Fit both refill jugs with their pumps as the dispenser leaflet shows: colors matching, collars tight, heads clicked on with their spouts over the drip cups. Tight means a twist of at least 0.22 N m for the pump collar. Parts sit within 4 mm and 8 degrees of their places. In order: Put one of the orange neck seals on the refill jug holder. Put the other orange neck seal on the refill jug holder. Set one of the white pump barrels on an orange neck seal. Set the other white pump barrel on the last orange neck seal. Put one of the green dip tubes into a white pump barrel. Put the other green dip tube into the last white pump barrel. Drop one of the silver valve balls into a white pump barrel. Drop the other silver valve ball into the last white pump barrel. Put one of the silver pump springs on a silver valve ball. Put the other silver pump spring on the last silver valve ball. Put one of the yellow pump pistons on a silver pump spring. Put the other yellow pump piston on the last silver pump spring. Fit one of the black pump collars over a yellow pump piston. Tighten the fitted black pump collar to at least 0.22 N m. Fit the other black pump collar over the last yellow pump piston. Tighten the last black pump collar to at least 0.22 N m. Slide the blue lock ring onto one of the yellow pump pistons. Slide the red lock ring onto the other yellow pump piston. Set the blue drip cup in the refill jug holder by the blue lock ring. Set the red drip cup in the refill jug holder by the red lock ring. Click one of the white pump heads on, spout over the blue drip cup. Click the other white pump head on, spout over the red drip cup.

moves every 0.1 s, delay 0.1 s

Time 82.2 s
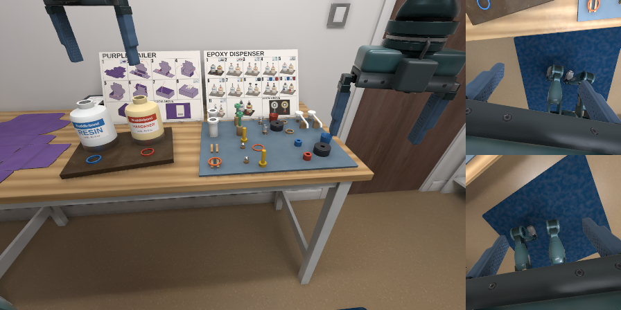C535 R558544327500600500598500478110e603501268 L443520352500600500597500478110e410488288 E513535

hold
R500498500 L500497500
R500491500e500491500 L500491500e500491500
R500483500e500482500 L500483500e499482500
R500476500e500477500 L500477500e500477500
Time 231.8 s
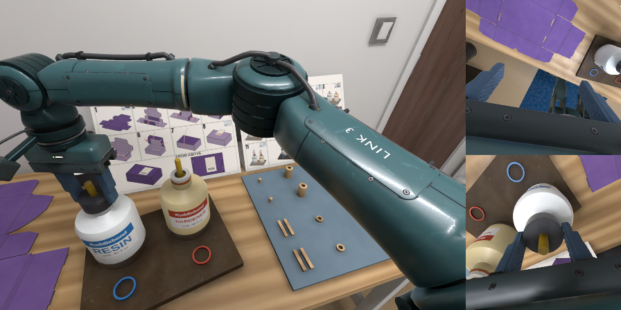C537 R435577319500600500403500523053e510524315 L365519284500600500588500547110e384493217 E481536

R499501500500553499500
R499501500500553499500
R499501500500554499500
R498501500500554500500e498494497
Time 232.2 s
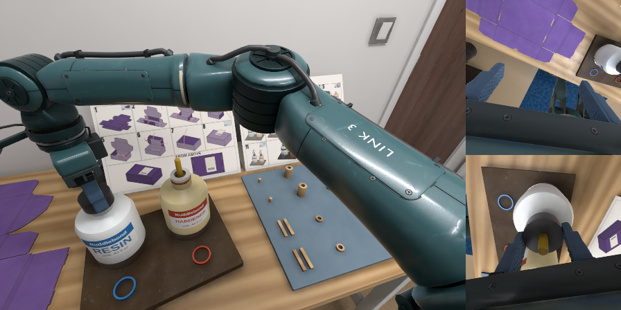C537 R436577319500600500440500580053e510522314 L365519284500600500588500547110e384493217 E481536

R498501500500553500500
R498501500500553500500
R498501501500554500500e498494497
R498501501500554500500
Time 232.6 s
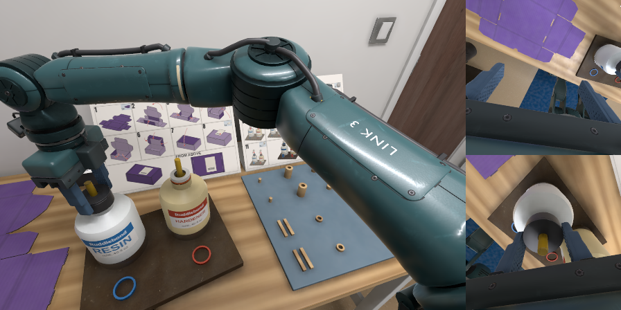C537 R436577319500600500517500599053e510520314 L365519284500600500588500547110e384493217 E481536

R498501501501553500500
R498501501501553500500e498493496
R498501501501554500500
R499501502501554499500
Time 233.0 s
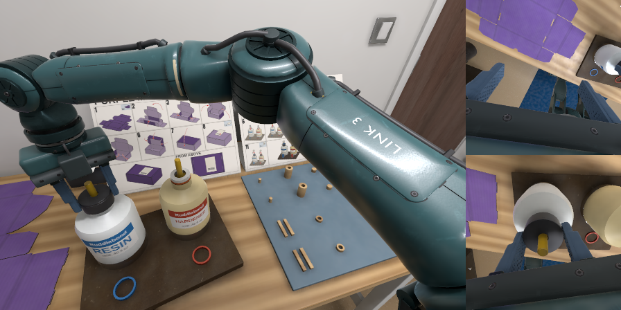C537 R435577319500600500588500548053e510517312 L365519284500600500588500547110e384493217 E481536

R499501502500553499500e498493495
R499501502501553499500
R499501502501554499500
R499501502501554499500e497493494
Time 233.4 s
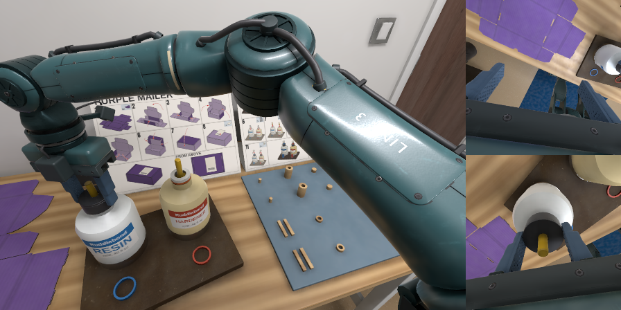C537 R435577319500600499598500480053e509515311 L365519284500600500588500547110e384493217 E481536

R500501501501553499500
R500501501500553499500e497491493
R500501501500550500510
R500501501500531499500
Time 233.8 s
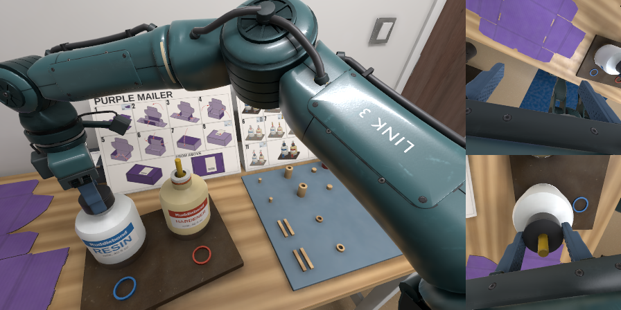C537 R435577319500600500553500415053e509511308 L365519284500600500588500547110e384493217 E481536

R500500500500511499500
R500500500
hold
hold
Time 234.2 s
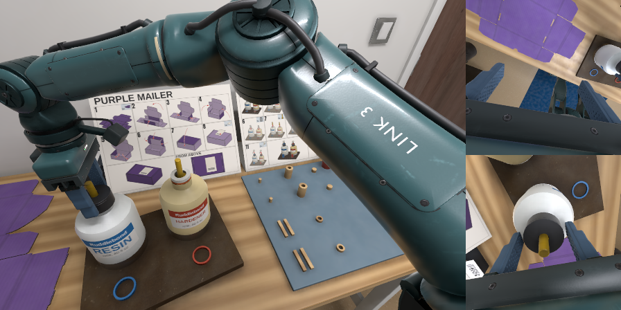C537 R435578319500600500527500404063e508510307 L365519284500600500588500547110e384493217 E481536

hold
R500500500500478500500
R500500499500455500500e502506505
R500500500499447500500
R500500500499447500500e502507504
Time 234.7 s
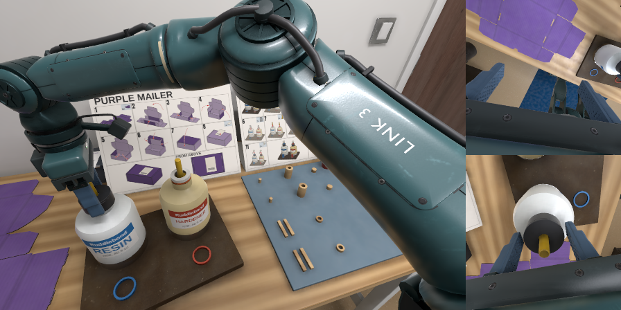C537 R435578319501600500557500418063e508512308 L365520284500600500588500547110e384493217 E481536

R500500501500447501500
R500500500500446501500
R500500500499446500500e501507504
R500500500500447500500
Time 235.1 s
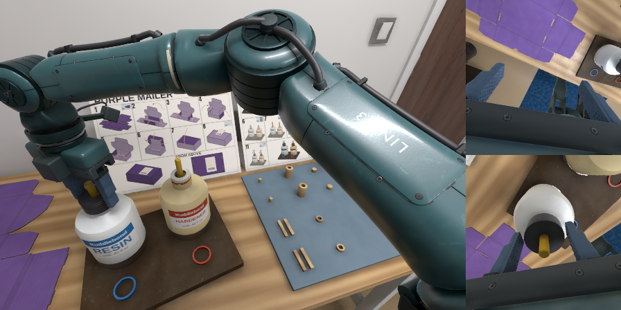C537 R435577319500600500599500484063e509515311 L365519284500600500588500547110e384493217 E481536

R500500499500447500500
R500500500500447500500e500508503
R500500501500447500500
R500500500500447500500e501505502
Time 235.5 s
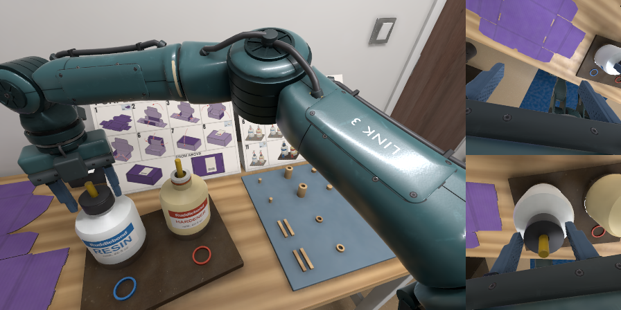C537 R435578319501600500580500560063e510518312 L365520284500600500588500547110e384493216 E481536

R500500500499447500500
R500500500499446500500e500505502
R500500500500446500500
R500500500500447501500
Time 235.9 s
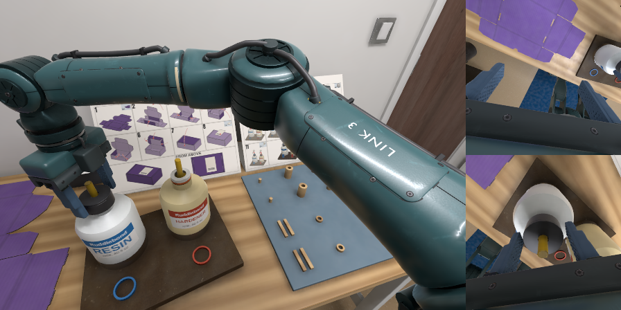C537 R435578319501600500512500599063e510521313 L365520284500600500588500547110e384493217 E481536

R500500500499447501500e502504502
R500500500500446500500
R500500500500447500500
R499500499500447500500e499503500
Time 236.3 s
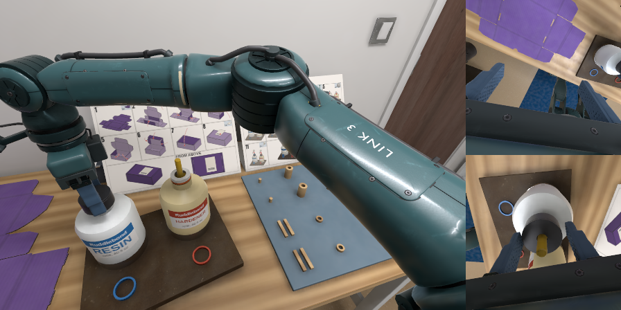C537 R435577319500600500429500570063e510524315 L365519284500600500588500547110e384493217 E481536

R500500500500447500500
R500500500500446500500
R500500500499446501500e501504502
R500500500499447501500
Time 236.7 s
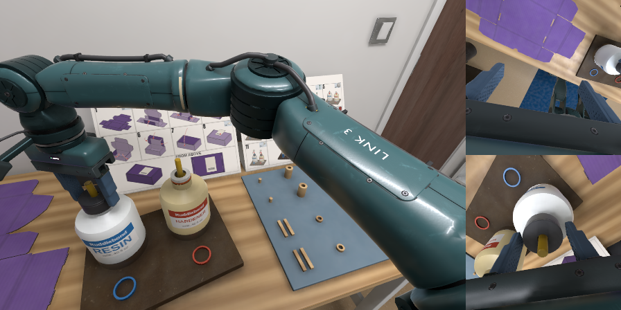C537 R435577319501600500400501497063e510525315 L365519284500600500588500547110e384493217 E481536

R500500500500447500500
R500501500500447500500e499503500
R500500500500447501500
R500500500500450501500
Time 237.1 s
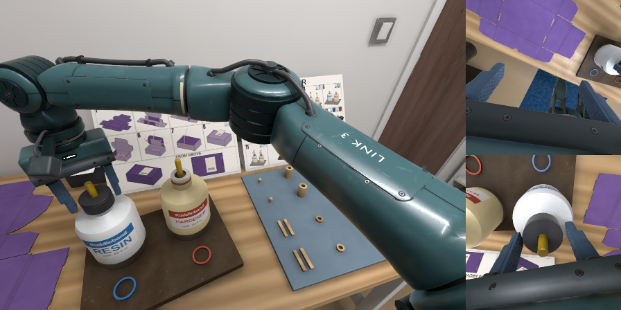C537 R435578319501600499425500434063e510527315 L365520284500600500588500547110e384493217 E481536

R500500500500469500500
R499500500500489500500
hold
R500500500500500500485
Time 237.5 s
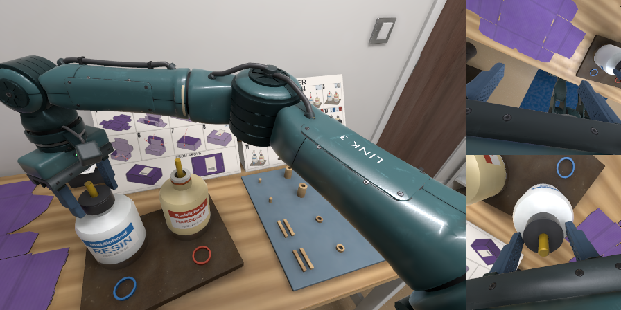C537 R435578319500600500465500406063e510528315 L365520284500600500588500547110e384493217 E481536

hold
hold
hold
hold
